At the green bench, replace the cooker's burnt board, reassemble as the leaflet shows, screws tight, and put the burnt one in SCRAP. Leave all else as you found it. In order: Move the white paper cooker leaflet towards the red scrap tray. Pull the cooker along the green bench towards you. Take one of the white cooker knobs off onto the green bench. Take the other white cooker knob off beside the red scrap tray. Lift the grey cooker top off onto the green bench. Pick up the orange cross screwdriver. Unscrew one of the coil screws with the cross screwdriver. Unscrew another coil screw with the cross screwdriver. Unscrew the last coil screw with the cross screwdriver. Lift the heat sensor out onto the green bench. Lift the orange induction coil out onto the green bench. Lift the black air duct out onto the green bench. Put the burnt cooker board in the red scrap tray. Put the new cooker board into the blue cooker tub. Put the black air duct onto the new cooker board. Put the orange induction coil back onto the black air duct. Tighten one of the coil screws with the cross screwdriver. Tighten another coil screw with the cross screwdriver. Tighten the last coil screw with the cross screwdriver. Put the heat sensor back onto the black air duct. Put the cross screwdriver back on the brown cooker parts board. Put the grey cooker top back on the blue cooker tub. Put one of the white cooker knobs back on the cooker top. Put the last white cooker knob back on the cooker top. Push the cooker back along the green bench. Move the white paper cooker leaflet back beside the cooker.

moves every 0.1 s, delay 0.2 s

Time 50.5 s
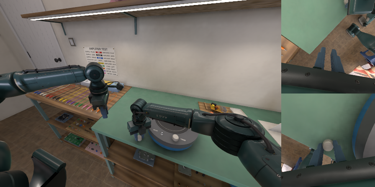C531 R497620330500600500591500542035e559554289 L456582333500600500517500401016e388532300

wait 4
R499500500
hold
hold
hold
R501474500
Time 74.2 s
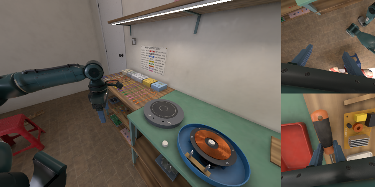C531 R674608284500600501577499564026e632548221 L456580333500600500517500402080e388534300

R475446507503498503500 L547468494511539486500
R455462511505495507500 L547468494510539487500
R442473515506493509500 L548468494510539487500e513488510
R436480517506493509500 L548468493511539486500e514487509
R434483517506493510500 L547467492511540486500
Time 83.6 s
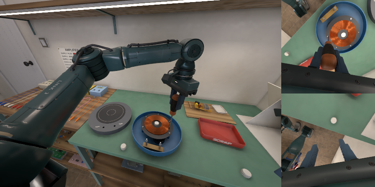C531 R601580280500600500594500534056e632539212 L535563329500600500460500592029e461519323

L508523504
L507520503
hold
hold
hold
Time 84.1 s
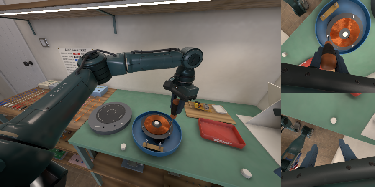C531 R601580280500600500594500534056e632539212 L537570330500600500460500592029e463522324

L500500500
L500502500
L500504500
L500505500
L500505500
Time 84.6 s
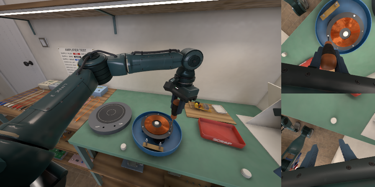C531 R601580280500600500594500534056e632539213 L537570330500600500460500592029e463523324

L499505500
L499505500
L500500500
hold
hold
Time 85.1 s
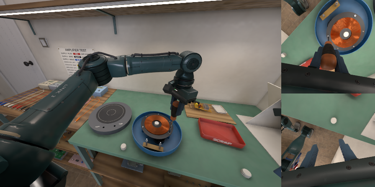C531 R601580280500600500594500534056e632539213 L537572330500600500460500592029e463524324

hold
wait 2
L500500500500496500500
L499502501500476500500
L499504501500455500500e497496499
L498504502501444500500e497492498
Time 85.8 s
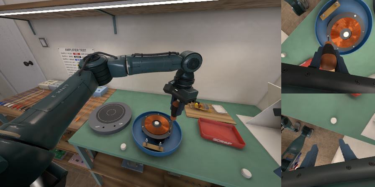C531 R601580280500600500594500534056e632539213 L537572330500600500458500591029e463524324

L498504501501441500500e498492498
L498504501500440500500e498495499
L498503501500441500500e499493498
L498503500501440501500
L498503500501441501500e500491497
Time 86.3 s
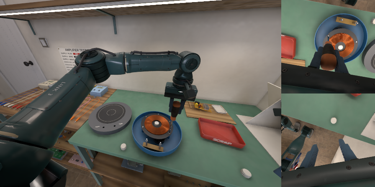C531 R601580280500600500594500534056e632539213 L537572330501600500402501519029e462520323

L498503499500440501500
L498503500500440501500e501490496
L499503499500440501500
L499503499500441501500e502488494
L499503498500440501500
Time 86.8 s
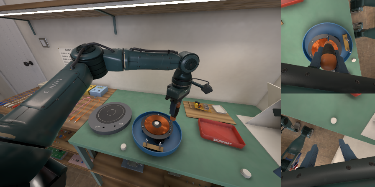C531 R601581280500600500594500534056e632539213 L536572330501600500445500417029e461515321

L499503498500440501500e503488493
L500503498500441501500
L500504498500441501500e505488493
L500504499500440501500e506487492
L500504499500441501500e506488492
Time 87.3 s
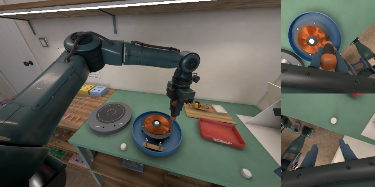C531 R601580280500600500594500534056e632539213 L536572329501600500547500412029e462508318

L501504499500441501500e506489491
L501504499500441501500e507488490
L501504500500440501500e508488490
L501504500500440501500
L500504500500440501500e505495495
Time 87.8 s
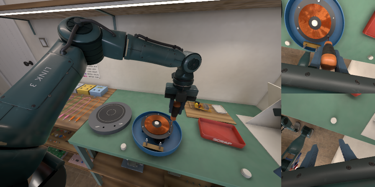C531 R601580280500600500594500534056e632539213 L537572329501600500600499499029e465501313

L500504501500445500500e501503501
L500504501500465500500e500505504
L500504500500486501500e501504503
hold
hold
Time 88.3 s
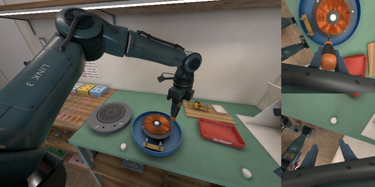C531 R601580280500600500594500534056e632539213 L537572329501600500567500574029e466501313

L499499500
L499495500499504500500
L499494500499524500500
L499496499500546500500e496508507
L499499499500558500500e496510508
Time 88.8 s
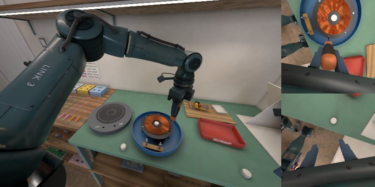C531 R601581280500600500594500534056e632539212 L537571329500600500568500574029e465501312

L499500499500560500500
L499500500500560500500
L499500501499561500500e497513508
L499500500499561500500
L499499500500560500500
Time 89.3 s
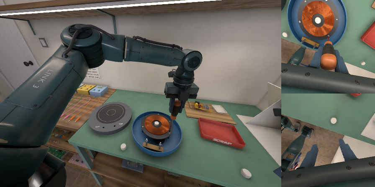C531 R601580280500600500594500534056e632539213 L536570329500600500597500475029e462508318

L499500501500559500500e498510505
L499500502500559500500
L499500502500560500500
L500500501500561500500e500510505
L500500501500561501500
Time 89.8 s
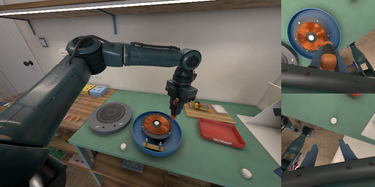C531 R601580280500600500594500534056e632539213 L536570329500600500534500406029e461513320

L501499501500560500500
L501500501499560500500e501509503
L501500502500560500500
L501500500500561500500
L501500500500560500500e501509503
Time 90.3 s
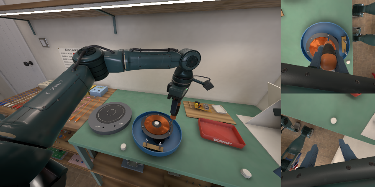C531 R601580280500600500594500534056e632539213 L536570330500600500432500427029e461519323

L501500501499561500500
L502500500500561500500e502505501
L502501499500560500500
L502502499500556500500
L501505500499536500500
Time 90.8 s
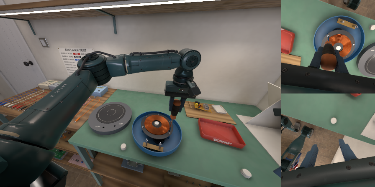C531 R601580280500600500594500534056e632539213 L537570330500600500407500538029e462524324

L500507500500510500500e499502501
L499504500500478500500e498495499
L498502501500454500500e498494499
L498502501500442500500
L498502500501440501500e499493498
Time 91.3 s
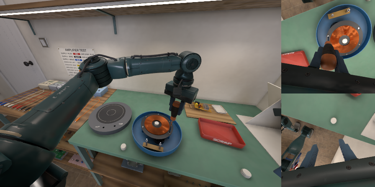C531 R601580280500600500594500534056e632539213 L537572330500600500422500563029e462525325

L499502500501439501500
L499502500500439501500e500491497
L498502500500439501500
L498502499501440500500
L499502498501440501500e500489496
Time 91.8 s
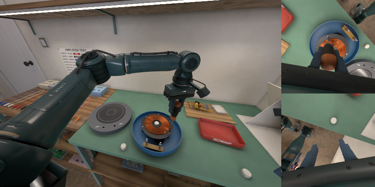C531 R601580280500600500594500534056e632539213 L536572330500600500412500452029e461520324

L499502499500439501500
L499502499500439501500
L499502499500439501500e501490496
L500502499500440501500
L500502498500440501500e503488494
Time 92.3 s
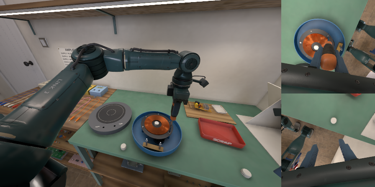C531 R601580280500600500594500534056e632539213 L536572329500600500502500400029e461516322

L500502498500439501500
L500502499500440501500e503488493
L501503499500440501500
L501503499500440501500
L501503500500440501500e505487492
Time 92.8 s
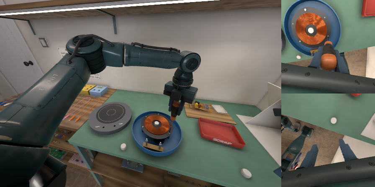C531 R601580280500600500594500534056e632539213 L536572329501600500590499456029e462509319

L501503500500439501500
L501503500500440501500
L500502500500443501500e506488490
L500499500500464500500
L500495500500490501500
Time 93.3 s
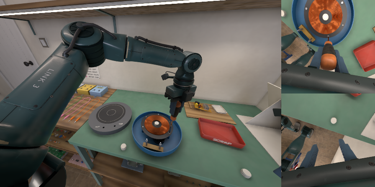C531 R601581280500600500594500534056e632539213 L537572329501600500581500559029e465503314

L499494499500522501500
L499496499500546500500e496508507
L499499500500558500500e495511509
L499499500499560500500
L499500500499560500500e496513508
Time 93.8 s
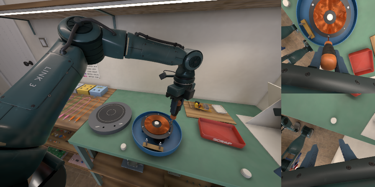C531 R601580280500600500594500534056e632539213 L537570329500600500592500539029e464505316

L499500500500560500500
L498500500500561500500e497510506
L499500501499560500500
L499500501499560500500
L499500501500561500500e499512506
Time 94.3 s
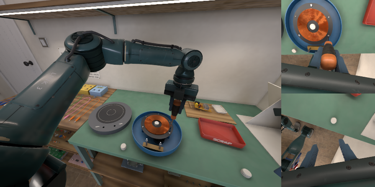C531 R601580280500600500594500534056e632539213 L536570329500600500577500437029e462511320

L500499501500560500500
L500499501500560500500e500507503
L500500502500560500500
L500500502500559500500
L501500501499560500500e501509503
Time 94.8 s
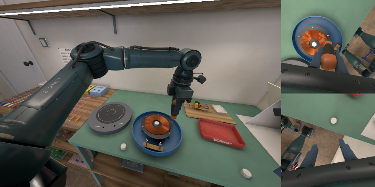C531 R601580280500600500594500534056e632539213 L536570329500600500479500402029e461517322

L501500501499560500500
L502500500500560500500
L501500501500560500500e502507502
L502500500500561500500
L502500500500561500500
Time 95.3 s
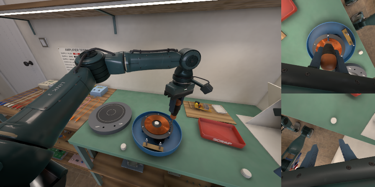C531 R601580280500600500594500534056e632539213 L536570330500600500404500473029e462522324

L501501499500561500500e501507502
L501501500499557500500
L501501500500537500500
hold
L500500499500502500500
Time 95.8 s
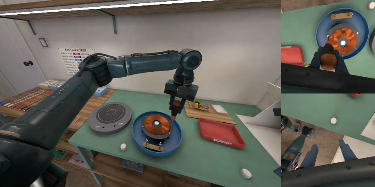C531 R601580280500600500594500534056e632539213 L537570330500600500428500569029e463526325

hold
hold
L500503500
L500506500500496500500
L499506501500476500500e498498500
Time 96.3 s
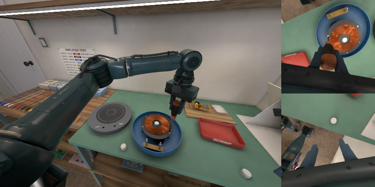C531 R601580280500600500594500534056e632539213 L537571330500600500431500573029e463526325

L498503501500454500500e498494499
L498502501500441500500
L498502500501439501500
L498502500501439501500e499492498
L498502500500439501500
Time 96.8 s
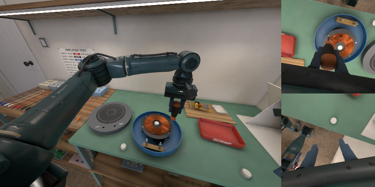C531 R601581280500600500594500534056e632539213 L537572330501600500400501505029e462524325

L498502500500439501500e499490497
L499502499500439501500
L499502498501439501500
L499502498501439501500e501490496
L499502499500440501500
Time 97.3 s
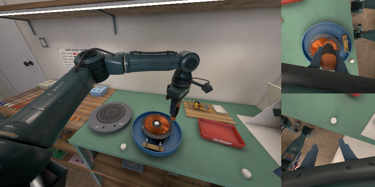C531 R601581280500600500594500534056e632539213 L536572330501600500441500419029e461521324

L499502499500439501500e501489495
L500502499500440501500
L500502498500440501500e502489495
L500502499500439501500
L501503499500439501500e503488494
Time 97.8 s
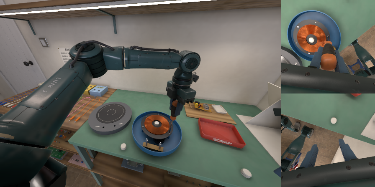C531 R601580280500600500594500534056e632539213 L536571329500600500553500415029e461514321

L501503499500439501500
L501503499500440501500e505487492
L501503500500439501500
L501503500500440501500
L501503500500440501500e505488492
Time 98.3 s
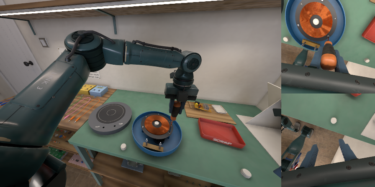C531 R601580280500600500594500534056e632539213 L537571329501600500600499509029e463508318

L500502500500443501500
L500499500500463501500
L500495500500490501500
L499494499500522501500e499501500
L499495499500547500500e497507505
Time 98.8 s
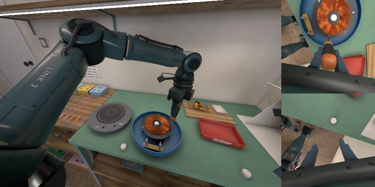C531 R601581280500600500594500534056e632539212 L537571329500600500568500574029e464504315

L499499499500559500500e495511508
L499500500499560500500
L499500500499560500500e496513508
L499499500499560500500
L498500500500560500500e497511506
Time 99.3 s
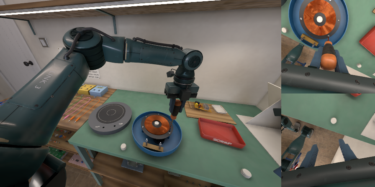C531 R601580280500600500594500534056e632539213 L537570329500600500599500486029e463509318

L498500501500560500500
L499500501500561500500e499510505
L500500501499560500500
L500500501499560500500e500509504
L500500502500560500500
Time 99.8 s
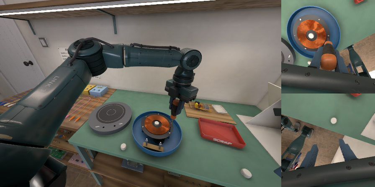C531 R601580280500600500594500534056e632539213 L536570329500600500533500406029e461515321

L500499502500561500500
L500500501500561500500e500510504
L501500501500560500500
L501500501500560500500e501507502
L501500501499561500500
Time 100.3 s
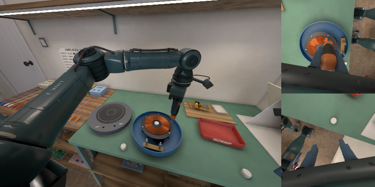C531 R601580280500600500594500534056e632539213 L536570330500600500432500427029e461520323

L502500501500560500500e502507502
L502500500500560500500
L501500499500561500500e502505501
L501501499499560500500
L501501500500556500500
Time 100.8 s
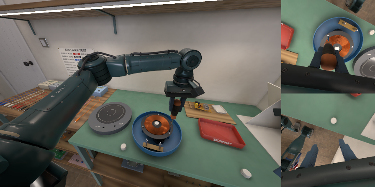C531 R601580280500600500594500534056e632539213 L537570330500600500404500527029e462524324

L501504500500537500500
L501507500500510500500
L500505500500478500500e499498500
L498503501500454500500e498493499
L498502501500442500500
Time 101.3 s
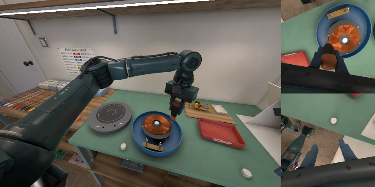C531 R601580280500600500594500534056e632539213 L537572330500600500422500563029e463527325

L498502500500439500500
L498502500501438501500e499492498
L498502499500439501500
L499502499500439501500e499491497
L499502499500440501500
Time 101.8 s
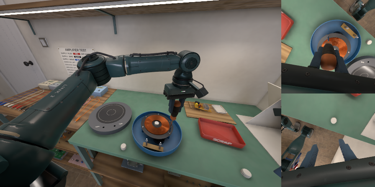C531 R601580280500600500594500534056e632539213 L536572330501600500408501462029e461523324

L499502499500440501500e500491497
L499502499500440500500
L499502498500439500500e500490497
L500502498500439501500
L500502498500439501500e502489495
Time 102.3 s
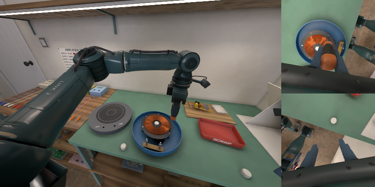C531 R601580280500600500594500534056e632539213 L536571330501600500480500402029e461519323

L500502499500439501500
L500502499500439500500
L501503499500440501500e503489495
L501503499500439501500
L501503499500438501500e504487493
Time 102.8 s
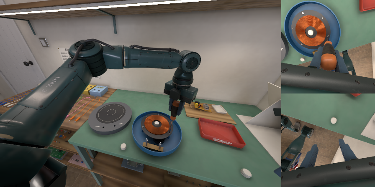C531 R601580280500600500594500534056e632539213 L536571329501600500584500445029e462513321

L501503500500439501500
L501503500500439501500e504488492
L500503500500439501500
L500503500500443501500e504488491
L500503500500463501500
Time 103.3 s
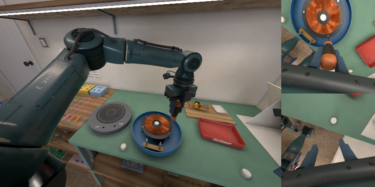C531 R601581280500600500594500534056e632539213 L537571329501600500587500549029e463507317

hold
hold
hold
L499499500
L499495500500504501500
L499494499500524501500
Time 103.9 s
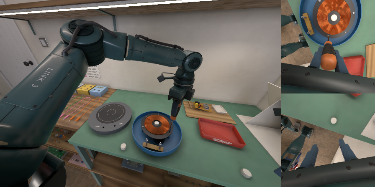C531 R601580280500600500594500534056e632539213 L537571329501600500567500575029e464504315

L499496499500546500500e497507506
L499499500499558500500e496511508
L499499500499560500500
L499500499499560500500e497512507
L499500500500561500500
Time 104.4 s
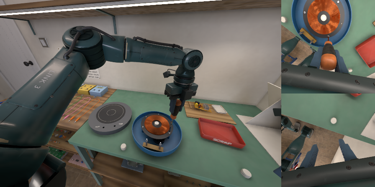C531 R601580280500600500594500534056e632539213 L537570329500600500598500519029e463507317

L499499501500560500500
L498500501499560500500e498510505
L499500501499560500500
L499500501500560500500
L500500501500560500500e499510504
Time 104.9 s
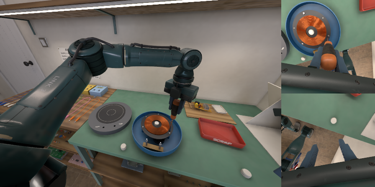C531 R601580280500600500594500534056e632539213 L536570329500600500553500415029e461514321

L500500501500560500500
L501499501499560500500
L500500502500560500500e501508503
L501500502500561500500
L501500501500560500500
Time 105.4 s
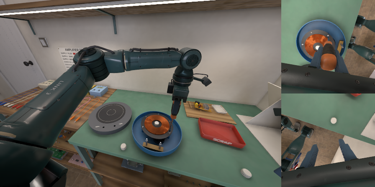C531 R601580280500600500594500534056e632539213 L536569330500600500459500409029e461519323

L501500500499560500500e502507502
L501500500500560500500
L501499500500560500500
L502500500500560500500e502505501
L502501500499560500500
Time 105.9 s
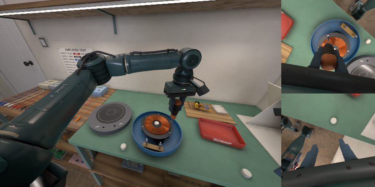C531 R601580280500600500594500534056e632539213 L536569330500600500400500495029e462523324

L501502500500557500500
L501505500500536500500
L500507500500510500500
L500505500500478500500e498498500
L498503501500454500500e498493499
